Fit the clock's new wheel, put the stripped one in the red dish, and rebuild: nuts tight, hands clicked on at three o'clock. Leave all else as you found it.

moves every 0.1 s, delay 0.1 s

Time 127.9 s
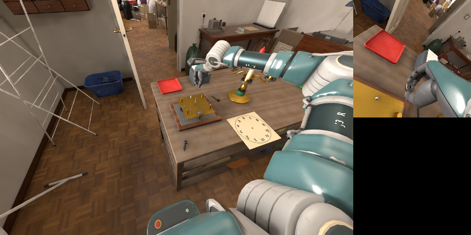C550 R533598396500600499484501599018t515529624i523562625m507562625r490543556l478542551e590537309 E480550

R522534532501515499500t500512497i500496499r500500499e480509517
R520533528501514500500m499492497
R516529522501512500500
R510523513501507500500
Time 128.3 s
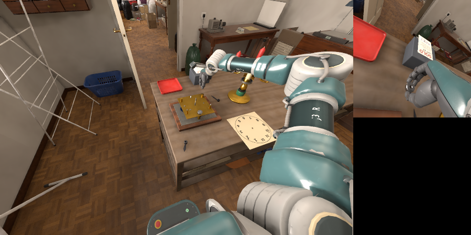C550 R543612409500600499505501600017t515530624i524562625m506562625r490543556l478542551e582541315 E480550

R504517505
R500512500
R499509498501500499500
R499508498
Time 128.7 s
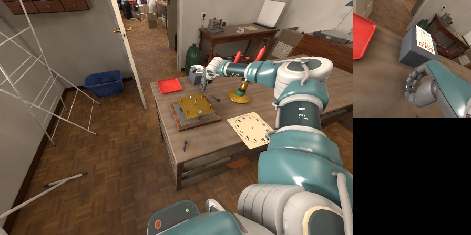C550 R545618411500600500509500600017t515530624i524562625m506562625r490543556l478542551e581544316 E480550

R499507498
hold
R500502498t501508498i499498499m500494498
Rt500503499i500499499m500498499
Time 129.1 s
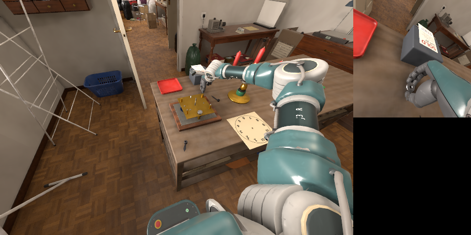C550 R545621412500600500509500600017t514530624i524562625m506562625r490543556l478542551e580545317 E480550

Rt500499500i500501500m500501500
Rt500499500i500501500m500501500
Rt500498500i500502500m500502500
Rt500497500i500503500m500503500
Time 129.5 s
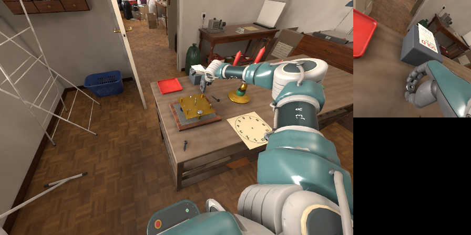C550 R545621412500600500509500600019t514529624i524563625m506563625r490543556l478542551e580545317 E480550

Rt500493500i500507500m500507500r500499501l500499501
Rt501489500i500510500m500510500r500500503
Rt501489501i500510500m500510500r500499504l501499503
Rt501491501i499508500m501507500r500497505l501498506
